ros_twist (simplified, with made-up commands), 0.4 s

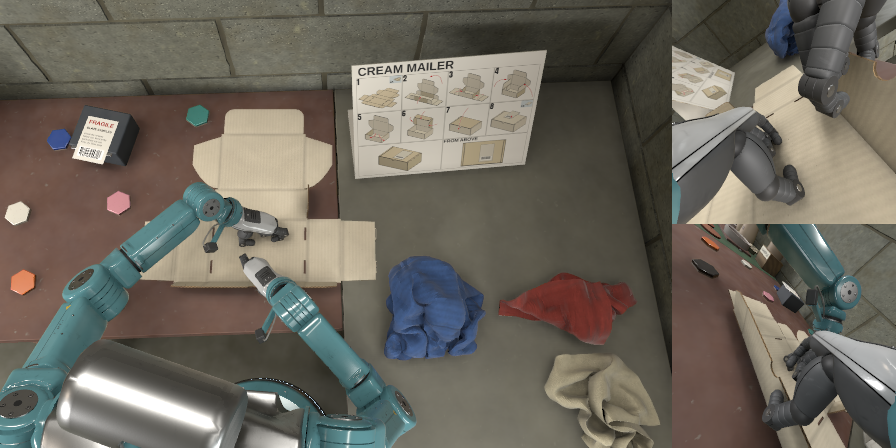R 403 -35 53, 13 11 -99, 74 66 17, 26, tips 17 19 106, 16 75 107, 6 43 74. L 505 -27 -3, -18 -1 -98, -24 97 3, 22, tips 16 -20 106, 17 -72 106, 6 -43 73. Base. Camera 96 -231 1384, 32 3 -95, 7 -100 0

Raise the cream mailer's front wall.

right_twist: {linear: {x: 0.076, y: 0.015, z: 0.002}, angular: {x: -0.10, y: 0.02, z: 0.65}}
right_gripper: {position: 0.024}
right_thumb: {thumb_x: 0.000, thumb_y: 0.000, thumb_z: 0.000}
right_index: {index_x: 0.000, index_y: 0.000, index_z: 0.000}
right_middle: {middle_x: 0.000, middle_y: 0.000, middle_z: 0.000}
left_twist: {linear: {x: 0.004, y: 0.002, z: 0.003}, angular: {x: -0.01, y: 0.17, z: -0.02}}
left_gripper: {position: 0.025}
left_thumb: {thumb_x: 0.000, thumb_y: 0.000, thumb_z: 0.000}
left_index: {index_x: 0.000, index_y: 0.000, index_z: 0.000}
left_middle: {middle_x: 0.000, middle_y: 0.000, middle_z: 0.000}
cmd_vel: {linear: {x: 0.000, y: 0.000}, angular: {z: 0.000}}
